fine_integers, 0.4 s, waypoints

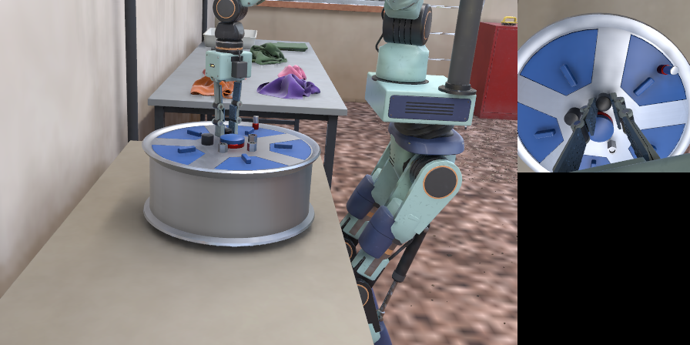R 480 191 208, 0 0 -100, -75 -66 0, 27. Base. Camera 410 1549 567, -1 -94 -33, -100 -1 5
48039,19111,20759,-28581,12947,33,2723,0,0,0

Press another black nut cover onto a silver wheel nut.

48019,19148,21057,-28619,12981,58,4445,-6,15,1
